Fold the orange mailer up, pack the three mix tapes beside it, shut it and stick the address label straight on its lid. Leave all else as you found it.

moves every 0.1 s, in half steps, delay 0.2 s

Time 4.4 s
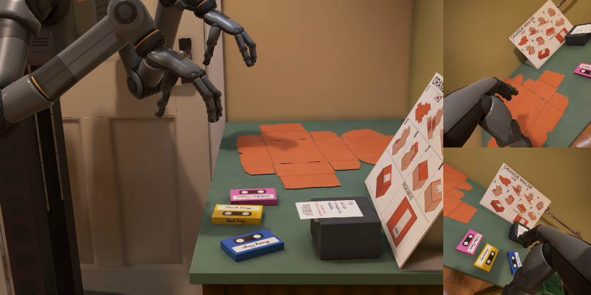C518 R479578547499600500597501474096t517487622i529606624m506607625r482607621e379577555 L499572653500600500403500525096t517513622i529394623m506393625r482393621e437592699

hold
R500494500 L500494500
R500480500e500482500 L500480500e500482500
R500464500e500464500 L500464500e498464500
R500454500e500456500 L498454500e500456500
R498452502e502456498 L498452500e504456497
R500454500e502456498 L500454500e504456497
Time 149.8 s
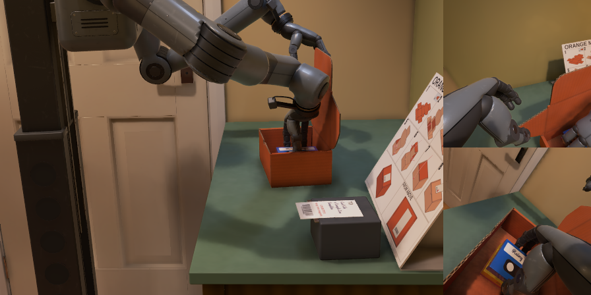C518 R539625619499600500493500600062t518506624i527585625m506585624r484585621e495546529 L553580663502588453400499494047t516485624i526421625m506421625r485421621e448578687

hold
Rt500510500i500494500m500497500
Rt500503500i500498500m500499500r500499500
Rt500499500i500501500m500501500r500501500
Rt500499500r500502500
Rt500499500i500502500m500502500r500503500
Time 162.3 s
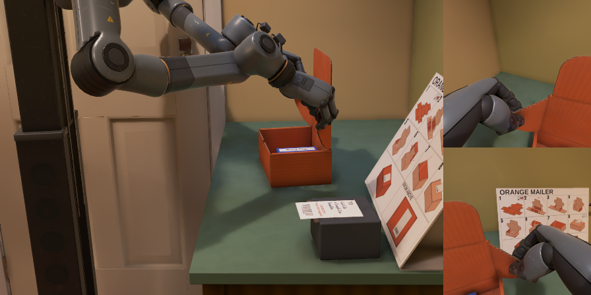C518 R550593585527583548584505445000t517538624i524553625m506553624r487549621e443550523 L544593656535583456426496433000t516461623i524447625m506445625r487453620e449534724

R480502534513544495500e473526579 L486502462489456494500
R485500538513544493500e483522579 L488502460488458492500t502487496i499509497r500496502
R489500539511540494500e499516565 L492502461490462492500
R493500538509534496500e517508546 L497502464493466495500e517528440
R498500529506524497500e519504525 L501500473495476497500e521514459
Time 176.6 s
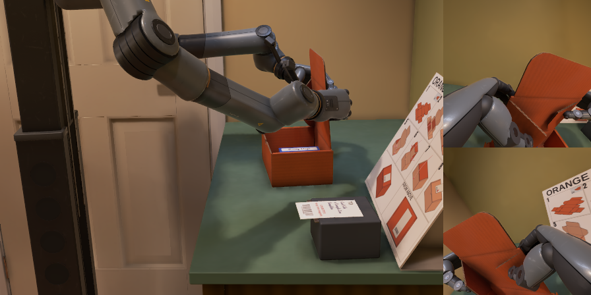C518 R557592604498541591600494505002t517531622i524549623m506549623r487550621e465541517 L555595638507556417400506495063t517499623i527419625m506420624r485422621e439559675

Lt501499500
Lt500495501
Lt500493501
Lt500493501
Rm500486491 Lt500493501
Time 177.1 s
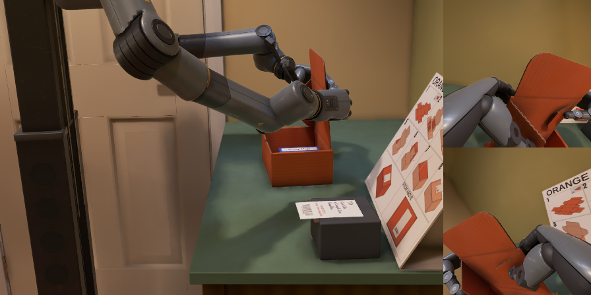C518 R557592604498541591600494505002t516530622i524549623m506549623r487550621e465541517 L555595638507556417400506495071t518504622i527417625m506417625r484416621e439559675

Lt500494501
Lt500495501
Lt499495501
hold
hold
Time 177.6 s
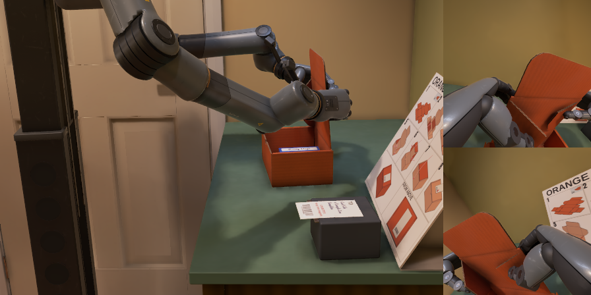C518 R557592604498541591600494505002t516530622i524549623m506549623r487550621e465541517 L555595638507556417400506495064t517497623i527417625m506417625r484416621e439559675

hold
Ri499490495m500486490 Lt500498500
hold
hold
Lt500499500
hold
Lt500500499
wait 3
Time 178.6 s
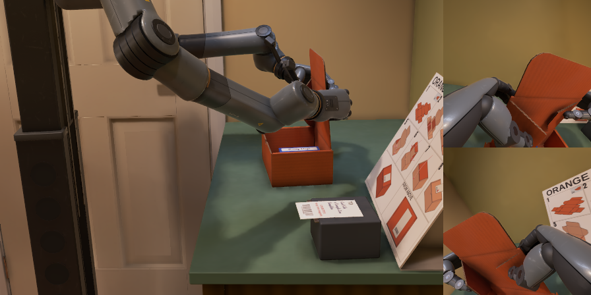C518 R557592604497541591600494505002t516530622i524549623m506549623r487550621e465541517 L555595638507556417400506495061t517494624i527417625m506417625r484416621e439559675

hold
Lt501499501
Rt501522493i499491496 L498500502
R496506503500502500500 L492500514500500498500e491500518
R494508503500502498500 L483502528501502494500e482498542
R493510503499500496500 L481500557500502492500e482492573
R493512503499500496500 L490496584503502495500t500501500e489486578
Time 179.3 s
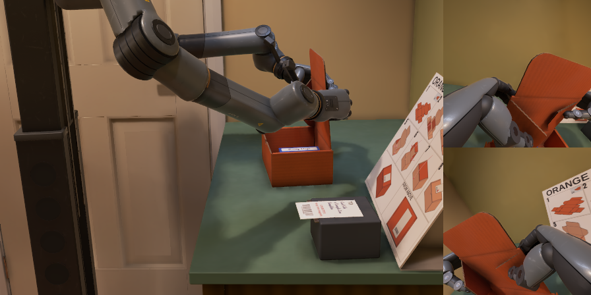C518 R557592604498541591600494505002t516530622i524549623m506549623r487550621e464541518 L554595639508556417400507495062t517495624i527417625m506417625r484416621e438559676

R494514503499502496500 L519464568519502502500t499500500
R494516503499502496500 L552424528536504509500t500499500
L565406500547504513500t500497500
L566406491549502513500t500496500
L554426494539500511500
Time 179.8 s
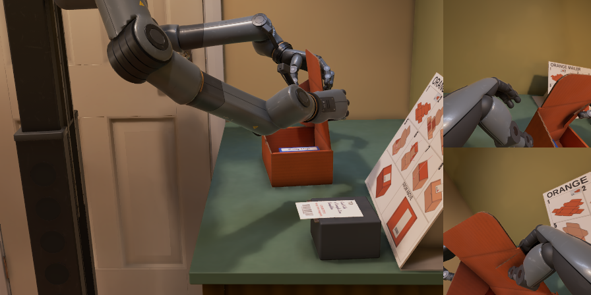C518 R556593604500540592599489505002t516530622i524549623m506549623r487550621e462543519 L556587653505567426400508500062t517495624i527417625m506417625r484416621e441556692

L536450497526500507500t500498500
L518474499513500504500
L508490500
hold
hold
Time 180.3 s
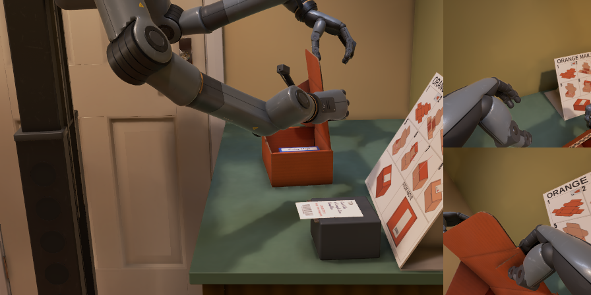C518 R556593604500540592599489505002t517530623i524549623m506549623r487550621e462543519 L567571652498586449400499502058t517491624i527417625m506417625r484416621e459550694

hold
hold
L504504501
L504506501500502500500
hold
L504502501
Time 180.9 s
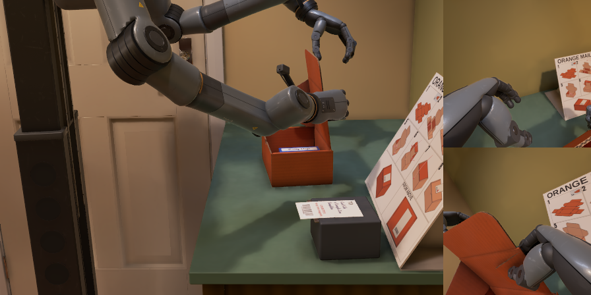C518 R556593604500540592599489505002t517530623i524549623m506549623r487550621e462543519 L567571652498586450400499502058t517491624i527417625m506417625r484416621e459550694

hold
hold
L501496485510498500500
L501488465522498500500
L503482440535498499500
L501482422541498500500
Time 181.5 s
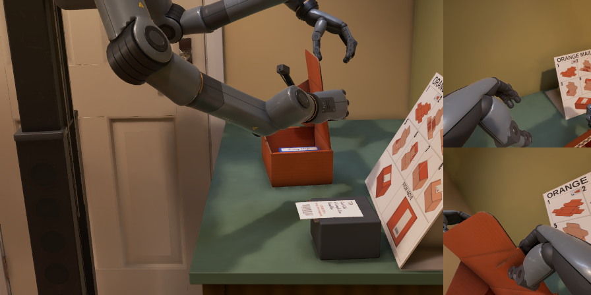C518 R556593604500540592599489505002t517530623i524549623m506549623r487550621e462543519 L568570650499589455400499502058t517491624i527417625m506417625r484416621e460550694

L499486411541498500500
L497492411537500501500
L495496411535500499500
L494496416531500500500e552470465
Rt500522493 L483498436518500500500e537476483
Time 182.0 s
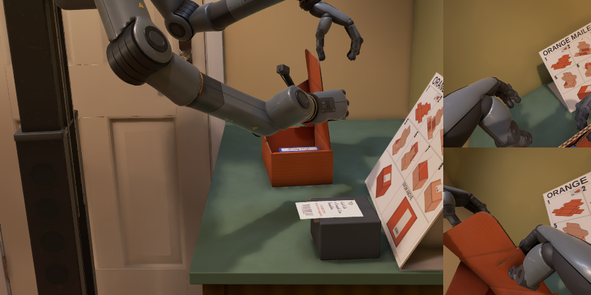C518 R556593604500540592599489505002t517530623i524549623m506549623r487550621e462543519 L567566629499599488400499500058t517491624i527417625m506417625r484416621e471547684

L474500458508500500500e514490497
L461504479e491506506
L456510494e478516512
L455520499
L457528498
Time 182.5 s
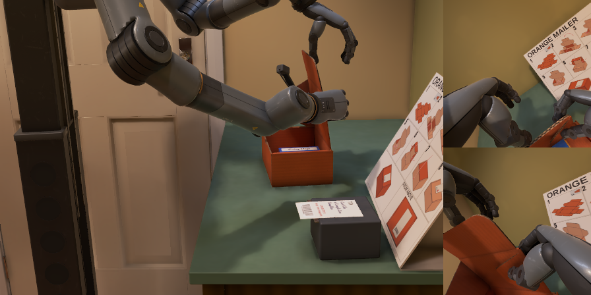C518 R556593604500540592599489505003t516530623i524548623m506549622r487550621e462543519 L559566616500600501400500500056t517489624i527417625m506417625r484416621e477544679

Rt501524491i500494497 L461534499
L463540499t500505500
L471548499t500507500
L482554501
L492558502t500509500
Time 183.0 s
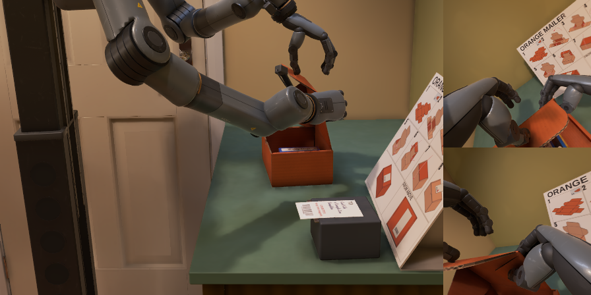C518 R555593604500540592599489505003t515528623i523546622m506548622r487550621e461543519 L548572616500600500400500500052t517485624i527417625m506417625r484416621e469549682

L502560502t500509500
L511550502
L515540503
L513526502
L507512503t499500500
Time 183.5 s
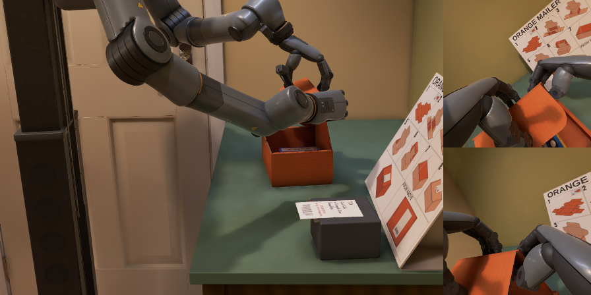C518 R555593604500540592599489505003t515528622i524547622m506548622r487550621e462543519 L546586616499600500400499500061t517494623i527417625m506417625r484416621e464551683

Lt500498500
Lt500497500
R498514502498500498500t502524492 L502506502t500497500
R486516501499500484500 L494516503500500498500t500496500
R471518499500500469500 L487528505499500496500t500496500
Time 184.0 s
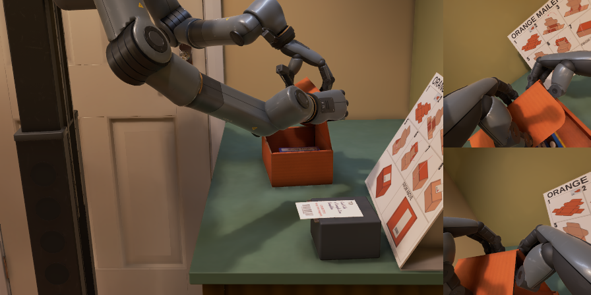C518 R556593604500540592599489505003t515529622i524547622m506548622r487550621e462544519 L547587616499600500400499500061t517494623i527417625m506417625r484416621e464551683

R457524498501502455500 L479536506499498494500t500495500
R448530496502502447500 L473542505501498494500e472506516
R448536496503502444500t502522493i499491496 L474546503501500494500t500492500
R455540497503500444500 L482548501501500494500t500491500
R460540496503500451500 L488544502t500489501
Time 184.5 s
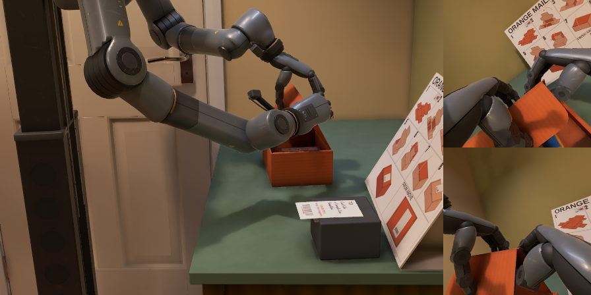C518 R546596603514536592588452505002t516530622i524549623m506549622r487550621e449552527 L540595616503600500400503499063t517496623i527417625m506417625r484416621e459553685

R469534496501500461500 L494534499499500496500t500489501
R481522496500500480500 L498518500t500488500
R491512498501500494500 Lt501490500i500502500m500502500r500505500
L504502501i500504500m500503500r501506500
R495506497 Lm500504500
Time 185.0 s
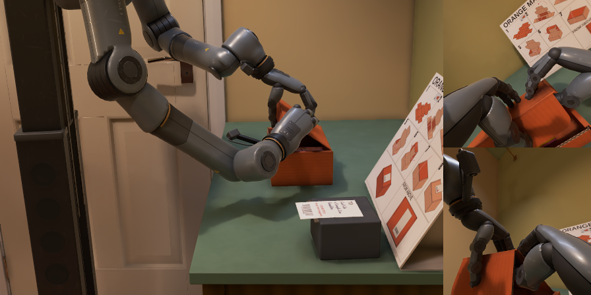C518 R540601603526527593566425503003t515530623i524549623m506549622r487551621e447556538 L536604616506600500400506499063t516495624i527416625m506415625r484416621e453555686

Li500503500
R495506497500500500500 L504502501500502500500i500502500r500501500
R491512498499500496500 L502506502499508496500
R489516498500500490500 L502510502498512492500m500502500
R487520498499498486500 L506516501500510488500r500501500
R487520498499498486500 L507520503499506484500
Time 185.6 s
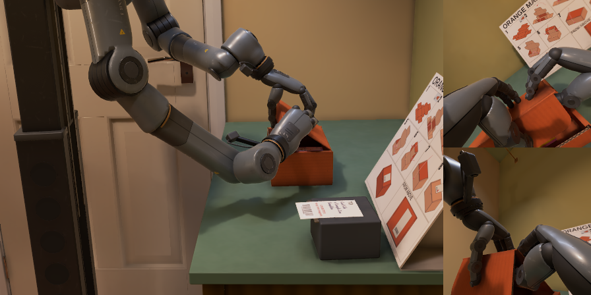C518 R539602603527527593565424503003t515530623i524549623m506549622r487551621e448556539 L537604616507600500400507500063t516496623i527418625m506417625r485421621e453554687

R489520498499500486500 L500520502499502482500t500488500
R491516498500500490500t504522492r500496498 L496516501499502484500r500501500
R493510497 L498510502
Rt504526491i499488496m500483490 L502506502
Li500501500
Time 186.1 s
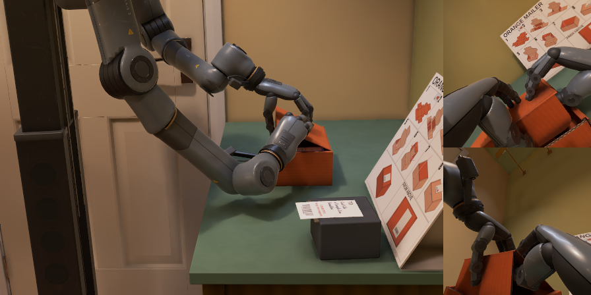C518 R537605603531523592552415504003t515530623i524548623m506549622r487551621e452557544 L536608616522598498403522507064t517498623i527418625m506416625r485422621e448555690

hold
hold
hold
Rt505528490m500484490e508494480
Re516488466
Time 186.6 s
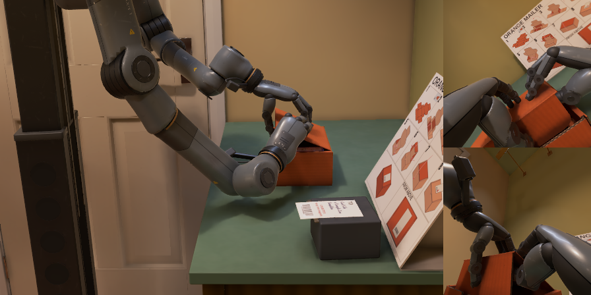C518 R537605603530523593552415504002t515529623i523547624m506548623r487550621e452557544 L535609616523597498403523507064t517497623i527418625m506416625r485422621e448555690

Re519486464
Re524486465
Re526484468
Re531480472
Re534480475 Lt499488500
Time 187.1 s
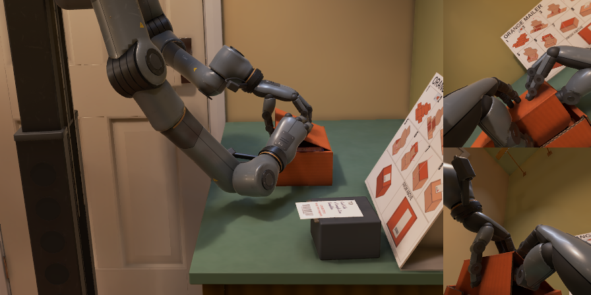C518 R537606603530522593552415504002t515529623i523547624m506548623r487550621e457554537 L535609616523597498403523507064t517497623i527418625m506416625r485422621e448555690

Re536478477
R496504501e539478480
Re538478486
R498504498
hold
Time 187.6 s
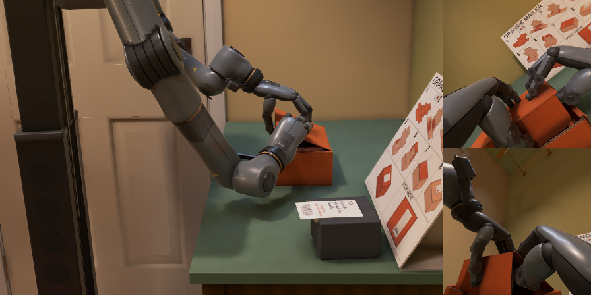C518 R537605603531522593552415503002t515529623i523547624m506548623r487550621e466548531 L535609616523597498403523507064t517497623i527418625m506416625r485422621e448555690

Rt506528490r500497498
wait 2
Rt503517495i500493497m500490494r500498499
Rt500503499i500499499m500498499r500499500
Rt500499500i500501500m500501500r500501500
Rt500499500i500502500m500501500r500502500
Rt500498500i500502500m500501500r500502500
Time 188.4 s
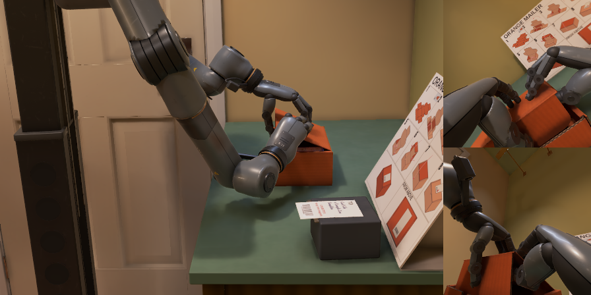C518 R537606603530523593552415504004t515528623i523547624m506549623r487551620e469547531 L535609616523597498403523507064t517497623i527418625m506416625r485422621e448555690

Rt500498499m500501499r500502500
Rt501495499i501511500m500511499r499510500
Rt502496500i502517500m500511500r499511500
Rt503498501i502516500m500514501r499510500
Ri501507500m500506501
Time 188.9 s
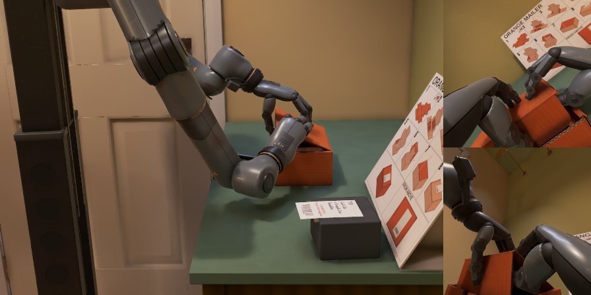C518 R536606603530523593553415504015t515523623i524553624m506555623r487556621e469547530 L535608616523597498403523507063t516497623i527418625m506416625r485421621e448555690

R499500496t502502500i500500501
R498498480494504501500t502503500
R494496460488508502500
R493494444486512501500t501503500e479470435
R487488435482516501500t500503500
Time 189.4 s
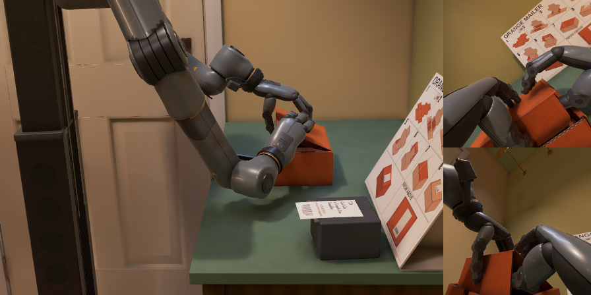C518 R536606601531525592553415505029t517520624i525566625m506566624r486566621e468546528 L535608616523597498403523507063t516496623i527417625m506415625r485421621e448555690

R475476434476518505500t499502500
R464466442474518505500t499502500
R466466460480516504500t499503500
R475474478488510502500t499504500
R488488492494504501500
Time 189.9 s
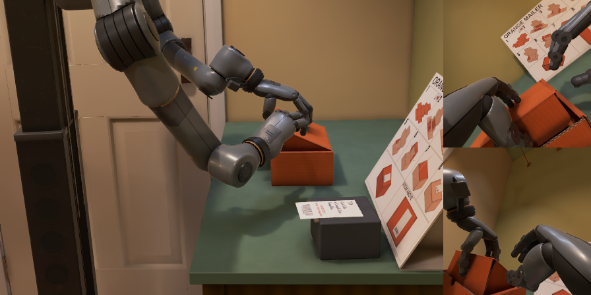C518 R531602584543543580557419513025t517524624i525565625m506566624r486566621e457534506 L535608616523597498403523507063t516496623i527417625m506415625r485421621e448555690

Rt500502500
hold
hold
hold
R502500500
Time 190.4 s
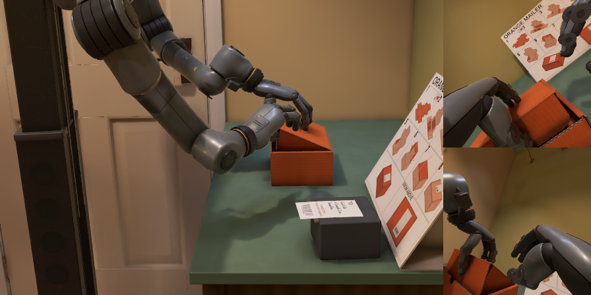C518 R527598581546548575559420515021t517528624i525565625m506566624r486566621e452529501 L535608616523597498403523507063t516496623i527417625m506415625r485421621e448555690

R504500501
hold
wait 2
L494508503500502498500
L485510505499506494500
L480512512500514498500t500492500i500503500m500505499
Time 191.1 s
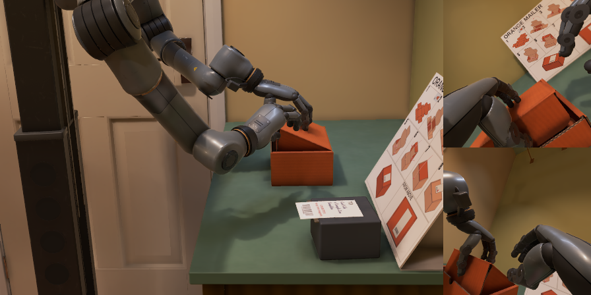C518 R528598581546548575559420515021t517528624i525565625m506566624r486566621e452529501 L535608616523597498403523507063t516496623i527417625m506415625r485421621e448555690

L481512518501520506500e502484540
L490512520503518516500i500504500
L500508518505514524500t500495500i500505500m500505500r500501500
L500508510505508527500t501494500i500505500m500504500
L501506504508504529500t501496500
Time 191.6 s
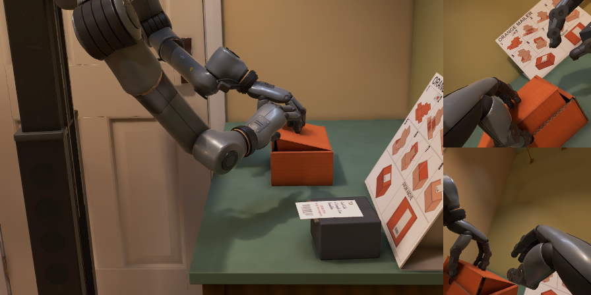C518 R528598581546548575559420515021t517528624i525565625m506566624r486566621e452529501 L531610619521598496404521519056t516489623i527418625m506417624r485423621e447553698

L500506500508500531500m500503500
L500506498508500529500t500499500m500502500
L500508498507500525500t500503500i500498500m500497500r500495500
L502510500504500520500t500505500i501495500m500495500r499493500
L500508500502500510500i501493500
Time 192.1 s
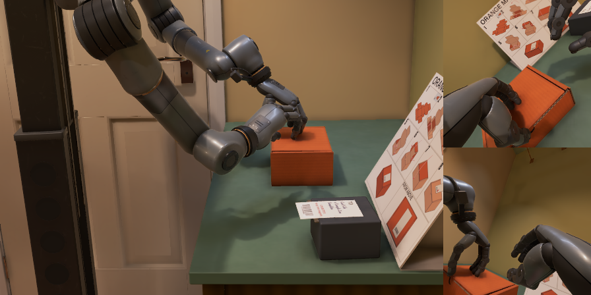C518 R528598581546548575559420515021t517528624i525565625m506566624r486566621e452529501 L530612620494600501403494524048t517485623i526421625m506421624r485423621e457550697

L498500500499500496500i501492500
Li501492500m500498500
hold
Li500498500
Li500499500
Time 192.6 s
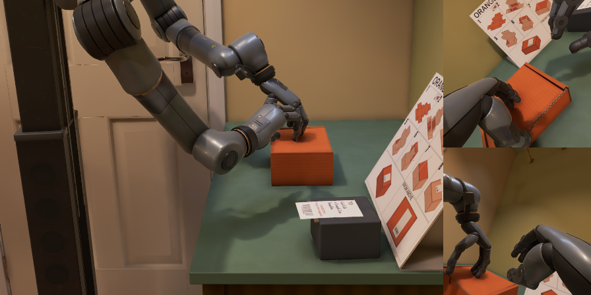C518 R528598581546548575559420515021t517528624i525565625m506566624r486566621e452529501 L530612620489599502403489524057t517490623i527416625m506417624r484417621e458550696

L500502500500500502500
L500508500501500506500
L500510498503500507500
L498512498i500499500
L496512501501500504500i500500501
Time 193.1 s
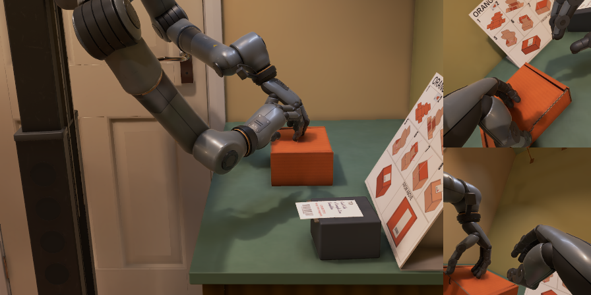C518 R528598581546548575559420515021t517528624i525565625m506566624r486566621e452529501 L530612620487599502404487524058t517490623i527416624m506416624r484417621e459550696

hold
hold
R499496484496506501500t500496500i500504500m500503501r500503500 L496498501t500495500i500504500m500504500r500504500
R495492464492512502500t500491500i501509500m500509501r499509500 L496480503503504504500t500490500i499509499m500509500r501509500
R488488439489520504500 L506456511500516502500t500489500i499511499m500511500r501511500
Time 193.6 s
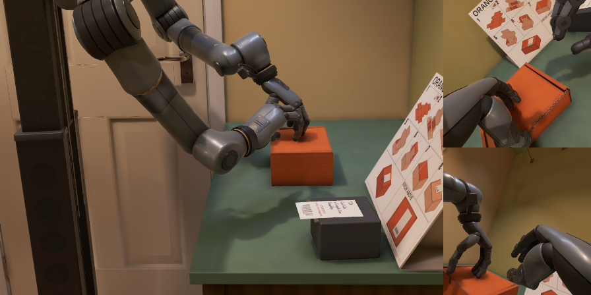C518 R528598581546548575559420515021t517528624i525565625m506566624r486566621e452529501 L531612620487599502404487523058t517490623i527416625m506416624r484417621e459549696

R484484418483526505500 L513444526496532499500t500497500i500501500m500501500r500504500
R481482402479532506500e456434462 L518454541491550498500t501488498i500505499m500502499r500503500
R480486396477534507500e463432466 L523474553491562498500t500498500i500504500m500503500r500502500
R481494394477536507500e469440476 L527484556491566498500i500504500
R483504393477536507500 L529484555489568498500t499500501i500500501m500500501
